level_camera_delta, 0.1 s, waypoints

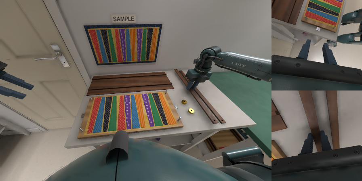R 339 382 408, 0 100 0, 100 0 9, 21. L -388 223 223, 56 82 11, 20 0 -98, 35. Base. Head -8 45. Camera 416, 0 71 71, 100 0 0

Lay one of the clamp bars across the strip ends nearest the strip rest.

R467465495500515500496 L501501500501501500500 B500500500 E500498
